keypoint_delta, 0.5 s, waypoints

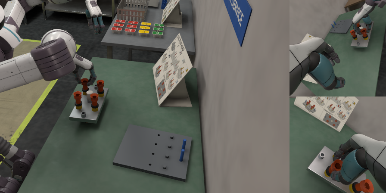R -266 829 1242, 1 100 0, 100 -1 -3, 29, tips 23 31 153, 35 81 155, 8 80 154. L -256 678 1570, 0 100 0, -62 0 78, 50, tips 21 -23 153, 30 -93 155, 6 -94 154. Base. Camera 981, 4 59 81, 100 -6 0

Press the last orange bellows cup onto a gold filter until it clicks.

R534450477474499501525499501t499490500i498514499m501514500 L500500499503500497497500505t500500500i500500500m500500500 B500500500
